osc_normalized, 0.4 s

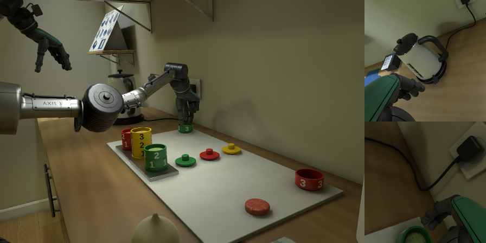R 738 -329 53, 0 -1 -100, 98 18 -1, 59, tips 13 7 124, 21 81 126, 4 80 126, -10 41 59, -22 40 54. L 453 21 272, 0 0 -100, -100 0 0, 96, tips 15 12 123, 21 -106 124, 4 -106 125, -13 -107 122, -28 -104 102. Base. Camera -148 -856 305, 83 51 -24, 51 -86 -4

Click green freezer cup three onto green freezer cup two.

[-0.022, -0.012, -0.058, 0.000, 0.000, 0.000, -0.30, 0.012, 0.010, 0.000, 0.019, 0.024, -0.006, 0.013, 0.029, 0.000, 0.001, -0.017, 0.033, 0.005, -0.019, 0.026, 0.000, 0.000, 0.000, 0.000, 0.000, 0.000, -1.00, 0.000, 0.000, 0.000, 0.000, 0.000, 0.000, 0.000, 0.000, 0.000, 0.000, 0.000, 0.000, 0.000, 0.000, 0.000, 0.000, 0.000, 0.000]
